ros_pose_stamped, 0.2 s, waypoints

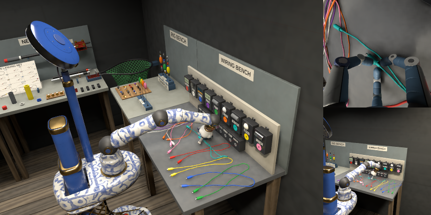R 658 6 828, -6 53 -85, 10 -84 -53, 19, tips 0 -18 133, 15 8 132, -15 9 133. Base. Camera -45 -1334 1930, 28 83 -49, 92 -37 -10
pose: {position: {x: 0.6578, y: 0.0055, z: 0.8277}, orientation: {x: -0.959, y: -0.055, z: 0.015, w: 0.277}}
gripper: {position: 0.0188}
thumb: {thumb_x: 0.0000, thumb_y: -0.0179, thumb_z: 0.1326}
index: {index_x: 0.0149, index_y: 0.0080, index_z: 0.1317}
middle: {middle_x: -0.0150, middle_y: 0.0088, middle_z: 0.1328}
base: {forward: 0.0000, left: 0.0000, turn_left: 0.000}

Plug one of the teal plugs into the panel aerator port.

pose: {position: {x: 0.6556, y: 0.0053, z: 0.8276}, orientation: {x: -0.959, y: -0.055, z: 0.016, w: 0.277}}
gripper: {position: 0.0206}
thumb: {thumb_x: 0.0000, thumb_y: -0.0176, thumb_z: 0.1321}
index: {index_x: 0.0168, index_y: 0.0099, index_z: 0.1327}
middle: {middle_x: -0.0147, middle_y: 0.0088, middle_z: 0.1324}
